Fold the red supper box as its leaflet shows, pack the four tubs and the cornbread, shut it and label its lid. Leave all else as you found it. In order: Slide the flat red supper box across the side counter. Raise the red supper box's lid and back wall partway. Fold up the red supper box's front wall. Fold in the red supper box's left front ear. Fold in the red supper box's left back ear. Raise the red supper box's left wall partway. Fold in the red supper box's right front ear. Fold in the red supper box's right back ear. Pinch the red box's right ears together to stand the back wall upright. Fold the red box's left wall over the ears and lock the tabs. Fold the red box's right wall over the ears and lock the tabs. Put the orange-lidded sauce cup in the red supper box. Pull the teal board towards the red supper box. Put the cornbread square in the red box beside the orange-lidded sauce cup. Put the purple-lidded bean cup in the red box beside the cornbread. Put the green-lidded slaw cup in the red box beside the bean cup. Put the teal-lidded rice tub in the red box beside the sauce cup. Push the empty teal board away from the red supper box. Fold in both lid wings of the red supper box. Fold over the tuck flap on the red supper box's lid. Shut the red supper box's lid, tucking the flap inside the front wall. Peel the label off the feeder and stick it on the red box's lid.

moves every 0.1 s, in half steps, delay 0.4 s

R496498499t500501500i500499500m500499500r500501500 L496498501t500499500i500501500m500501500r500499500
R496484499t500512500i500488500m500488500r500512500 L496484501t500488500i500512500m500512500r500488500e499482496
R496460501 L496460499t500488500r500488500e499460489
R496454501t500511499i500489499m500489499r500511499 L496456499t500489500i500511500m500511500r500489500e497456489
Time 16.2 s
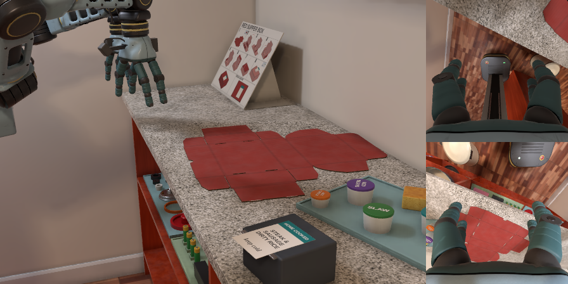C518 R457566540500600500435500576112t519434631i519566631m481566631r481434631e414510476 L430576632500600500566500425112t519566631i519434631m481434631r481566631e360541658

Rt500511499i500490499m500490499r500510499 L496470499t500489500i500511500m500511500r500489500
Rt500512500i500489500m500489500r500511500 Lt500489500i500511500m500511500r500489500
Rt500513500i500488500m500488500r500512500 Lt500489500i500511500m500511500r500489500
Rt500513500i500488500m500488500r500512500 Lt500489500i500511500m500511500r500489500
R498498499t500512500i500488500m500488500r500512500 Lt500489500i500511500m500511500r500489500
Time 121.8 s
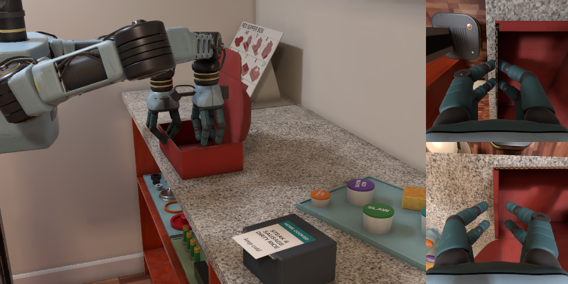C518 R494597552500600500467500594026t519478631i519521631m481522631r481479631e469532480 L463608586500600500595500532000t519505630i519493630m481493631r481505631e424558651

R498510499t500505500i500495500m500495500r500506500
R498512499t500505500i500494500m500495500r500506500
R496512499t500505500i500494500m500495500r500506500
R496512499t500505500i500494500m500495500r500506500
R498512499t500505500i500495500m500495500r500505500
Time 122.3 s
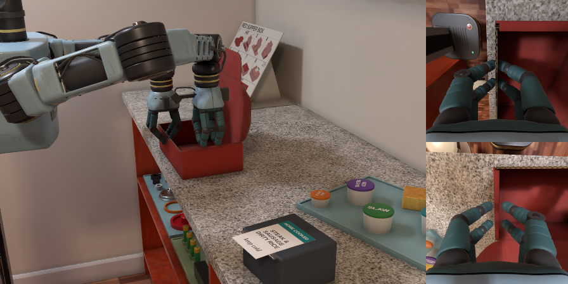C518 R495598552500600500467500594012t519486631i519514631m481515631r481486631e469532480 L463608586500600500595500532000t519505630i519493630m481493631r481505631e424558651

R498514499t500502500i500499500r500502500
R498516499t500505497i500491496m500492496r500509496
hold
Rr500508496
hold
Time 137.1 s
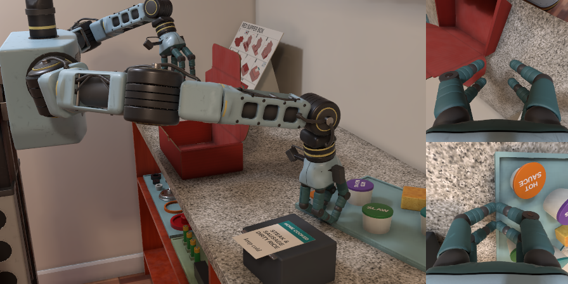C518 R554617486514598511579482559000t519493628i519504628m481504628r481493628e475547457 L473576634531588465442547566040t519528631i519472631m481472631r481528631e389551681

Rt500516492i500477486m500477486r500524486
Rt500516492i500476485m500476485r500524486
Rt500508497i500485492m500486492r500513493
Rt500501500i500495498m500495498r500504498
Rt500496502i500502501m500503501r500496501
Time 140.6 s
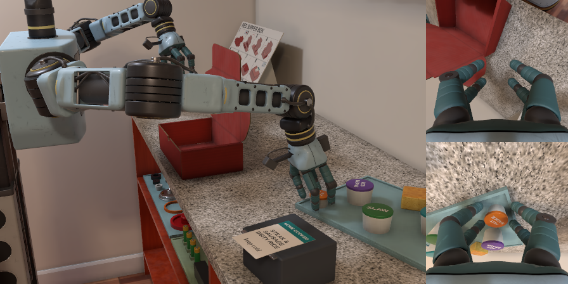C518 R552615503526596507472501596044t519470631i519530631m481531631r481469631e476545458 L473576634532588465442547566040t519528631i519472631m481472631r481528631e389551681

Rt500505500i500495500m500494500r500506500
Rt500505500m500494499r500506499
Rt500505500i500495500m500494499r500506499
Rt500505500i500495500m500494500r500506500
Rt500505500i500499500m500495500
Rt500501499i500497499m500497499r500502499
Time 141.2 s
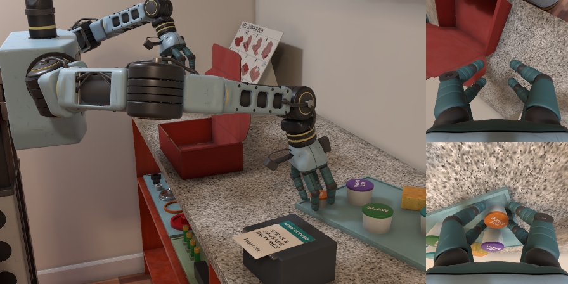C518 R553615503526596507472500596035t519475631i519526631m481524632r481475631e476545458 L473576634531588465442547566040t519528631i519472631m481472631r481528631e389551681

Rt500504498i500490497m500491496r500508497
Rt500508497i500483495m500484494r500513495
Rt500509497i500481494m500483493r500515494
R499498498i500486495m500484494r500512495
R499490498i500489497m500490497r500507498
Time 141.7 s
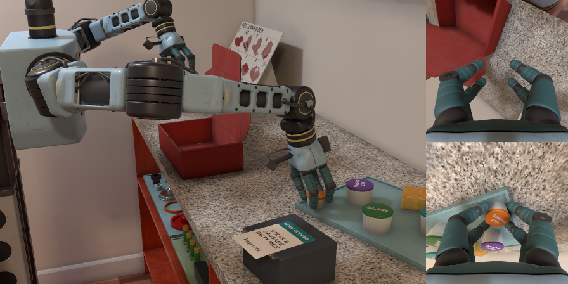C518 R552615503526596507472500596028t519481631i519525631m481520632r481480631e476545458 L473576634531588465442547566040t519528631i519472631m481472631r481528631e389551681

R499478498t499508497i500487496m500490496r500507497
R498456499t499505498i500492498m500495498r500503499
R498436499
R498420501i500493498
R498420501t500506498i500492498m500493498r500504499
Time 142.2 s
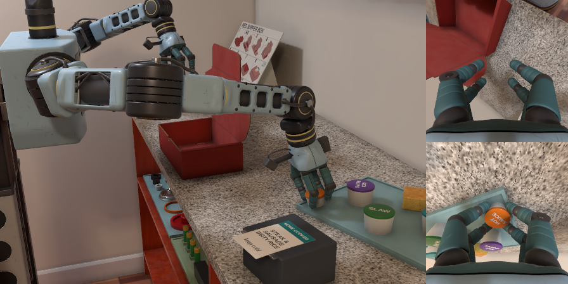C518 R552615503526596507472500596021t519482630i519520630m481515629r481486629e476545458 L473576634531588465442547566040t519528631i519472631m481472631r481528631e389551681

R498442501t500508498i500490497m500492497r500506498
Rt500509497i500488496m500490496r500507497
Rt499507498i500490497m500492497r500506498
Rt499505498i500492498m500495498r500503499
hold
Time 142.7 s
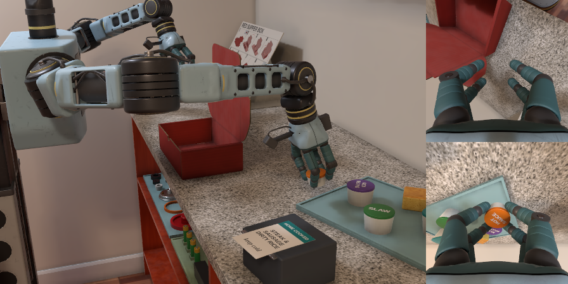C518 R552601503526596507472500596022t519482630i519520630m481515630r481485629e474542457 L473576634531588465442547566040t519528631i519472631m481472631r481528631e389551681

R489496501
R444484514
R393472529500498500500e458492455
R357464540
R343462544502496501500t500508498i500490497m500492498r500506499
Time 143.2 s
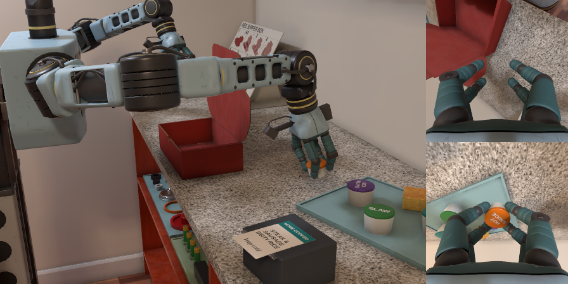C518 R553598503526596507472500596022t519482630i519520630m481515629r481485629e474541457 L473576634531588465442547566040t519528631i519472631m481472631r481528631e389551681

R342464546t500509497i500488496m500491497r500507498
R348466550m500490497r500508498
R359470567499498504500t499509497i500487496m500490496
R376478591499496504500e525462530
R411492621e560440570
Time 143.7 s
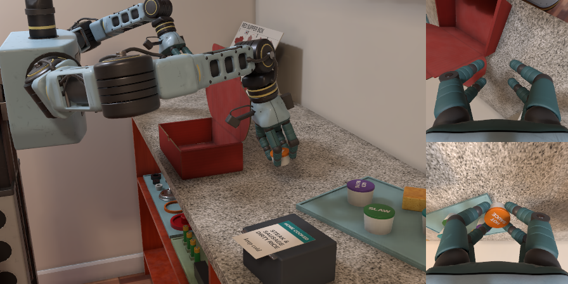C518 R531592510527596508471501596022t519482630i519520630m481515629r481485629e465541448 L473576634531588465442547566040t519528631i519472631m481472631r481528631e389551681

R447504643e581432607
R472514658e587436638
R485518664501498502500
R488522665
R490530657
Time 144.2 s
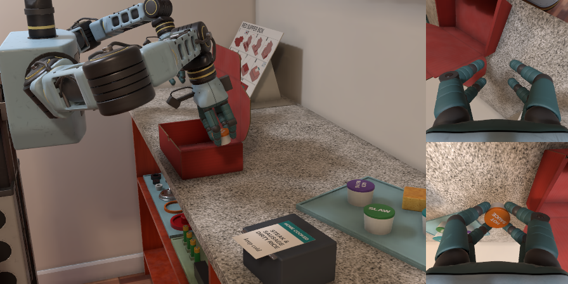C518 R502586527527596508469501595021t519482630i519520630m481514630r481486630e466536450 L473576633531588465442547566040t519528631i519472631m481472631r481528631e389551681

R494550627504498499500e534508627
R501570587e523522591
R508586548504498499500e518534557
R509592521
R507584506
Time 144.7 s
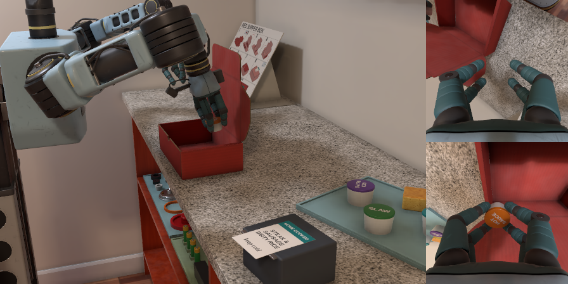C518 R498591563526596507469502595021t519482630i519520630m481514630r481486630e483526484 L473576634531588465442547566040t519528631i519472631m481472631r481528631e389551681

R506570502
R502550499
R501536498
R499518498
Rt499505499i501493498m501496499r501502499
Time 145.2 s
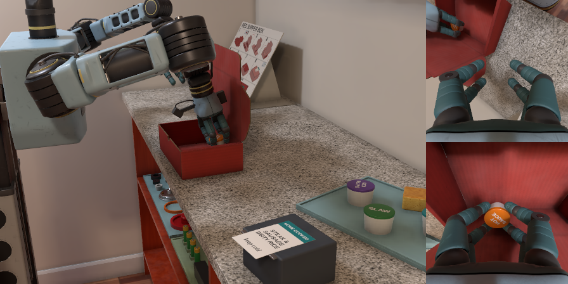C518 R500609575525596508468501595021t519482630i519520630m481514630r481486630e487533498 L473576634531588465442547566040t519528631i519472631m481472631r481528631e389551681

Ri501493498m501496499r501502499
Rt499506498i501493498m501496499r501502499
R499500498i501493498m501495499r501503499
hold
hold
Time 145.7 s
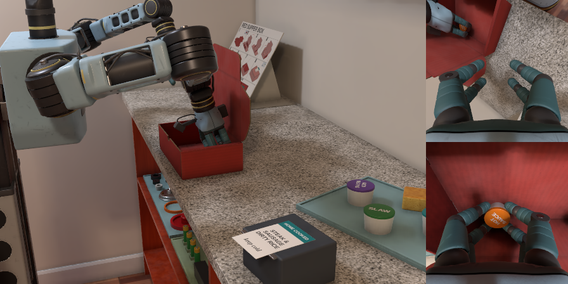C518 R500616576526596509468500595022t519482630i519520630m481514630r481486630e488537499 L473576634531588465442547566040t519528631i519472631m481472631r481528631e389551681

hold
R499500496
hold
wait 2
Rt500503499i500496499m500497499r500501500
Rt500499500i500499500m500499500r500499500
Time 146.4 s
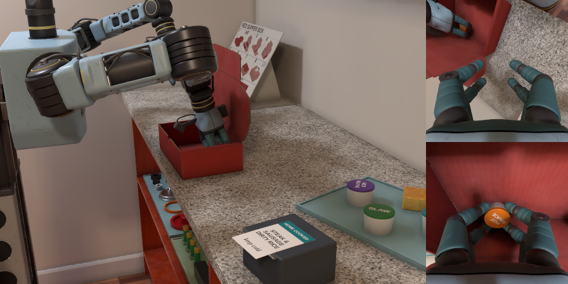C518 R500616576526596509468500595022t519482630i519520630m481515630r481485630e488537499 L473576634531588465442547566040t519528631i519472631m481472631r481528631e389551681

Rt500498500i500502500m500502500r500498500
Rt500496500i500504500m500505500r500496500
Ri500504500r500496500
Ri500503500
Ri500500499m500503500r500497500
Rt500499500i500500501m500505500r500496500
R497490497t500498501i500500501r500496501
R493474496i500501501m500503501r500496501
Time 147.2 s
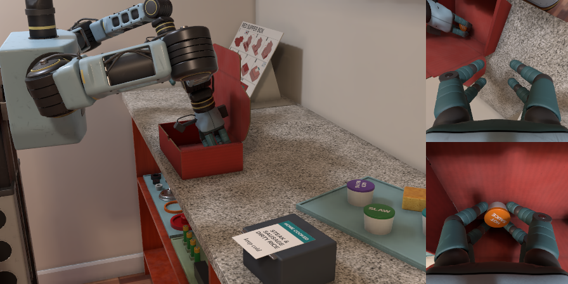C518 R501617575526596509468500595029t519478630i519523630m481519630r481482630e488537499 L473576634531588465442547566040t519528631i519472631m481472631r481528631e389551681

R489454495
R487438494e491466487
R489418493m500501500e488458484
R491398489e483454477
R495394465499498502500e482460454
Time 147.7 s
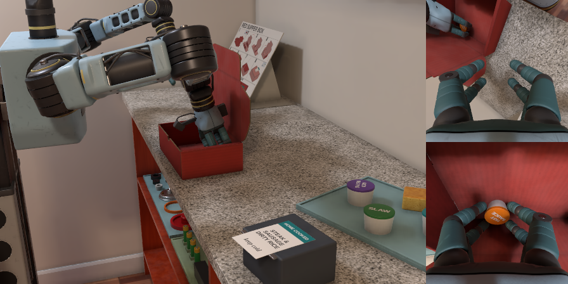C518 R500615575526596509467500595033t519475631i519524631m481524631r481477630e488536498 L473576634531588465442547566040t519528631i519472631m481472631r481528631e389551681

R497410427497496503500e478474420
R502436387496494505500e471490386
R505462360496492507500e461510367
R505480350495492509500e451526358
R505488346495492509500e440538363
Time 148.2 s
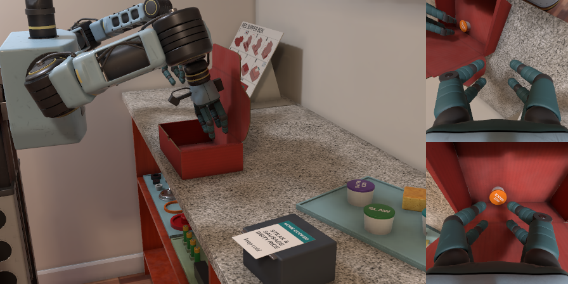C518 R498596573526596509467500594033t519475631i519525631m481525631r481476631e485527493 L473576634531588465442547566040t519528631i519472631m481472631r481528631e389551681

R510492347495492509500e430546375
R522496351494492509500
R549504366493490511500
R584516390491488512500
R614526417491486512500
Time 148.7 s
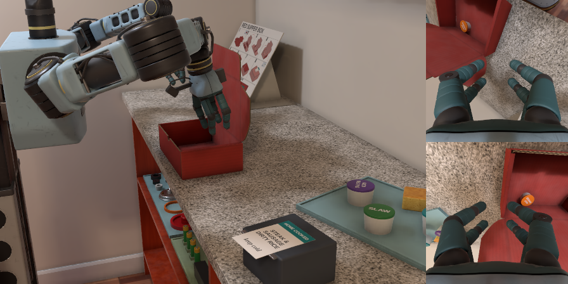C518 R499587544521597509461499592033t519475631i519525631m481525631r481476631e475530463 L473576634531588465442547566040t519528631i519472631m481472631r481528631e389551681

R633532439489486511500
R639536453491486512500e552492553
R642536458491486510500e562490571
R642536458492484508500e566498584
R642536458490484508500e571508604
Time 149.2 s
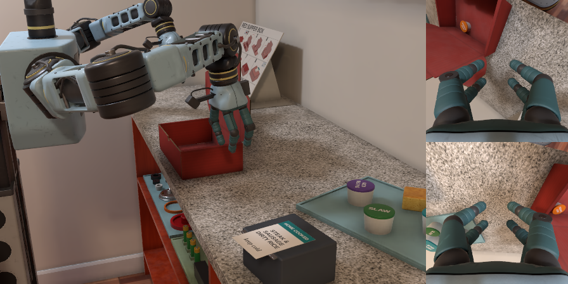C518 R512588516512599507453499588033t519475631i519525631m481525631r481475631e465539448 L473576633532588465442547566040t519528631i519472631m481472631r481528631e389551681

R615530465493488504500
R567518481496494501500
hold
hold
hold
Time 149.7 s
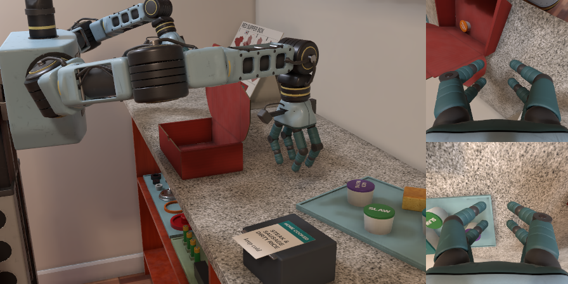C518 R544596506500600502443498582033t519475631i519525631m481525631r481475631e479539465 L473576634532588465442547566040t519528631i519472631m481472631r481528631e389551681

R499500498
R501506498t500512500i500488500m500488500r500511500
R501516498
R499524498t500511500i500488500m500488500r500512500
R497528495t500504498i500494498m500495498r500505498
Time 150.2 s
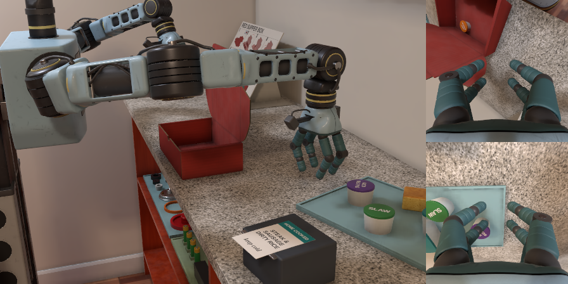C518 R552598504499600500441499580033t519475631i519525631m481525631r481475631e483540472 L473576634532588465442547566040t519528631i519472631m481472631r481528631e389551681

R497528495t500503500i500497500m500496500r500504500
R499528498t500504499i500495498m500495498r500504499
R499528498500498500500t500507497i500490496m500490496r500510496
R499528498t500501500i500498500m500498500r500501500
R499528496t500497502i500503502m500503502r500498502
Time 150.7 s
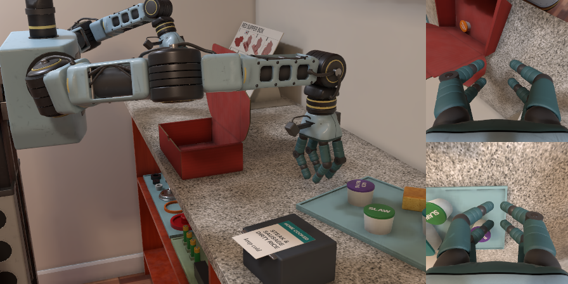C518 R553602503499600500441500580008t519488631i519512631m481513631r481487631e483542472 L473576634531588465442547566040t519528631i519472631m481472631r481528631e389551681

R499528496t500497502
R497530497
R497530497
R496528499
R496522499
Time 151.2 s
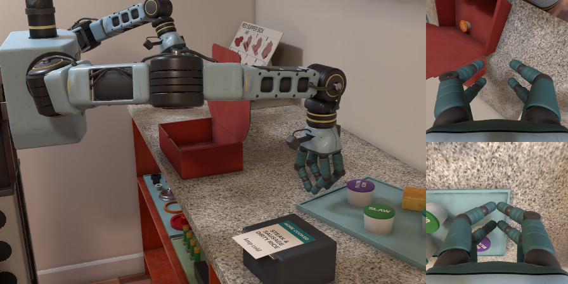C518 R553609503499600500440499580001t519491630i519508630m481508630r481491630e484545472 L473576634531588465442547566040t519528631i519472631m481472631r481528631e389551681

R498516499
R498514499e500498506
R491512502e501498502
R481510507r500499500
R467510514
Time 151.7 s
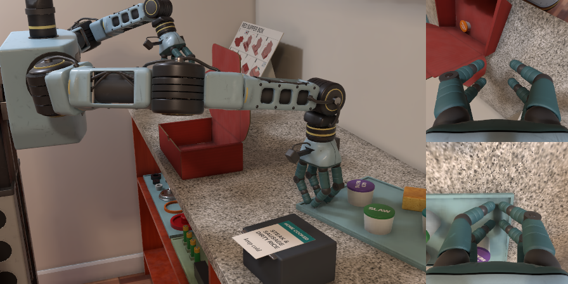C518 R553616502499600500440500580005t519490631i519510631m481511631r481489631e484548472 L473576634531588465442547566040t519528631i519472631m481472631r481528631e389551681

R455510519t500499500i500501500
R443510526
R433510532i500505501
R430510535i500506502m500505502
R428510536m500506502
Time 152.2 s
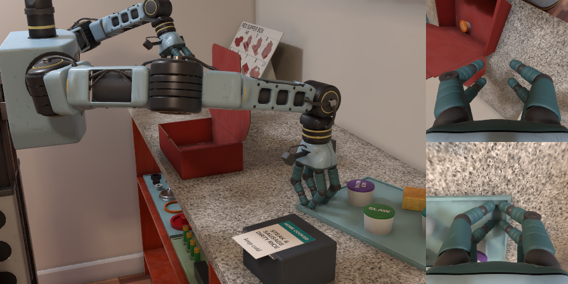C518 R551617504500600500440500580004t519489631i519510631m481510631r481489631e483547470 L473576634531588465442547566040t519528631i519472631m481472631r481528631e389551681

R428510536t500500501i500507503m500507503
R428510536i500508503e490494485
R428510536m500508503e492494490
R428510536i500509503m500509503e494494492
R427510538m500509503
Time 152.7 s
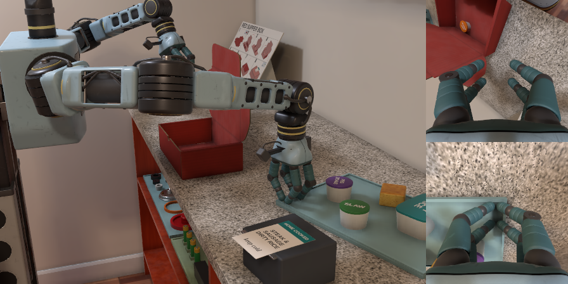C518 R538617510501600500440501580002t519489631i519507629m481507630r481489631e479545464 L473576634531588465442547566040t519528631i519472631m481472631r481528631e389551681

R428510536i500510503m500510503
R428510536m500510503
R428510536i500510503m500511503
R440510529t499498501i500511504m500511504
R462510517m500512504
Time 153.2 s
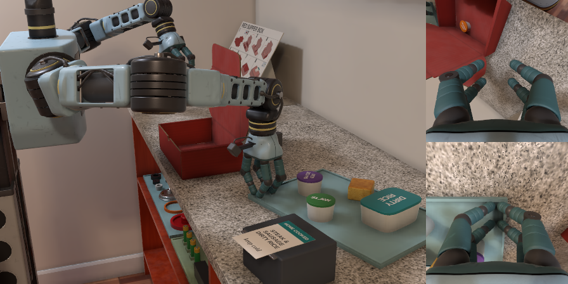C518 R524617519500600500440501580002t519490631i519508630m481508630r481489631e477543460 L473576634531588465442547566040t519528631i519472631m481472631r481528631e389551681

Rt500497501i500511504
R491510502i500511504
Rm500512503
Rt500497500i500512504m500513504
R494492500t500484500i500525503m500526502r500489500
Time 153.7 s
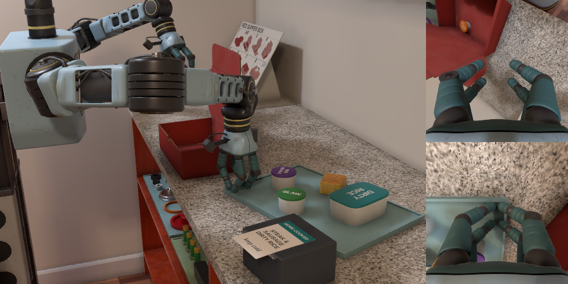C518 R511617525500600500440500580003t518490631i519510630m481509630r481489631e477543460 L473576634531588465442547566040t519528631i519472631m481472631r481528631e389551681

R494460500t500469499i500541500m500542499r500477500
R498426501t500471499i500549495m500549495r500472500
R502408501499502498500t500484499i500530495m500530495e492464500
R527416499497518495500t500496500i500502498m500502499e499466510
R569438496497542489500i500488501m500488502e512472526
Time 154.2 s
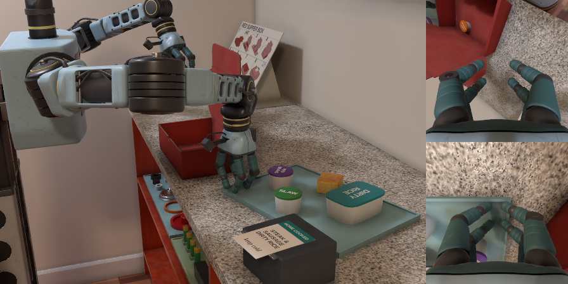C518 R511616525499600500440499580024t518480631i519520633m481520632r481484631e476543460 L473576634531588465442547566040t519528631i519472631m481472631r481528631e389551681

R605460495496564484500i500487502e525482544
R624476494495574482500m500492501e530484556
R630484496495578480500e534488567
R630484496496578478500e535492576
R630484494496580478500i500499500e536498589
